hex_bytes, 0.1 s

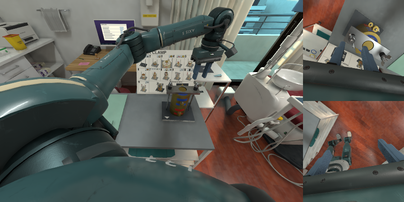R 455 62 -29, 0 100 0, 74 0 -67, 110. L 222 272 438, 0 100 -1, -96 0 -27, 40. Base. Head 42 45. Camera 538, 0 71 71, 100 0 0

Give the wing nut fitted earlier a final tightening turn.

8008008008008008000007CE9037B98027FE7385D8800800800800800
